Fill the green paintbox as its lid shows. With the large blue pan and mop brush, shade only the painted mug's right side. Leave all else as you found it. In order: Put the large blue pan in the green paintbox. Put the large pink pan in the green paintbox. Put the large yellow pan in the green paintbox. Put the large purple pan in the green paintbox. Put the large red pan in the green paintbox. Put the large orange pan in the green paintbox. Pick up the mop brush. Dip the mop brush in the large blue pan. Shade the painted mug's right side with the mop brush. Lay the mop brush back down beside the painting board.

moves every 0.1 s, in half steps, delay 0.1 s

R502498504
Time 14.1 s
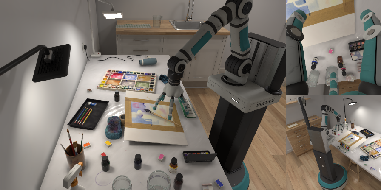C533 R544665473500600500543500410158t500410647i585472647m553573647r447573647l415472647e616541512

E491500
E469500
R501498502 E437500
E404500
E377500
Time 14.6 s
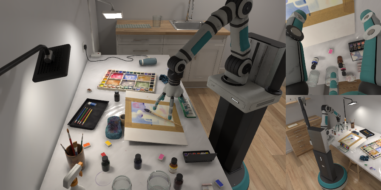C533 R544665473500600500543500410158t500410647i585472647m553573647r447573647l415472647e616541512

E361500
E358500
E367500
E389500
E421500
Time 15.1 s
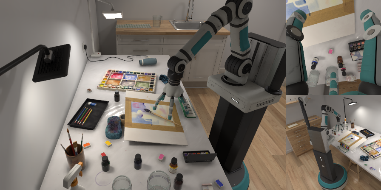C533 R544665473500600500543500410158t500410647i585472647m553573647r447573647l415472647e616541512

hold
hold
hold
hold
hold
hold
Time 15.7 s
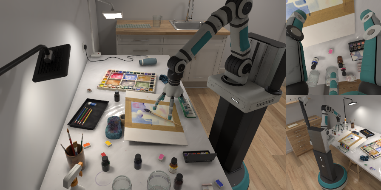C533 R544665473500600500543500410158t500410647i585472647m553573647r447573647l415472647e616541512

hold
R502498502500482500500t500503500i497501500m498498500r502498500l503501500
R502498502498468500500t500506500i494502500m496495500r504495500l506502500
R502498502498476500500t500509500i492503500m495493500r505493500l508503500
Rt500510500i491503500m494492500r506492500l509503500
Rt500509500i490503500m494491500r506491500l510503500
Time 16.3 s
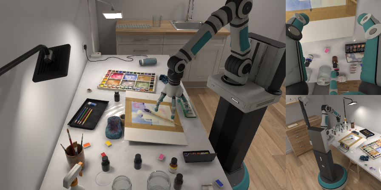C533 R544664473500600500557499418148t500418647i578475647m548567647r452567647l422475647e616541512

Rt500507500i490503500m494491500r506491500l510503500
Rt500505500i490503500m494491500r506491500l510503500
Rt500505500i490503500m494491500r506491500l510503500
R502498504t500506500i490503500m494491500r506491500l510503500
R502496506t500507500i490504500m493491500r507491500l510504500
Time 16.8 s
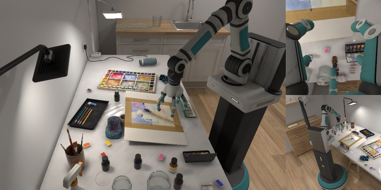C533 R544664473500600500557500418120t500429647i563479647m539553647r461553647l437479647e616541512

Rt500508500i489504500m493491500r507491500l511504500
Rt500509500i489504500m493491500r507491500l511504500
Rt500509500i489503500m493491500r507491500l511503500
Rt500509500i489503500m493491500r507491500l511503500
Rt500508500i489504500m493490500r507490500l511504500
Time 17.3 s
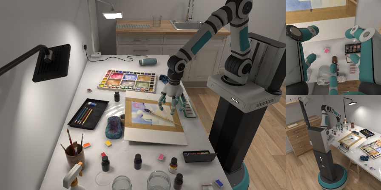C533 R544664473500600500557500418086t500443647i546485647m528539647r472539647l454485647e617541512

Rt500509500i488504500m493490500r507490500l512504500
Rt500510500i489504500m493491500r507491500l511504500
Rt500511500i494502500m497495500r503495500l506502500 B500500499
Rt500512499i495501499m498496499r502496499l505501499 B500503494
Rt500512499 B501507485
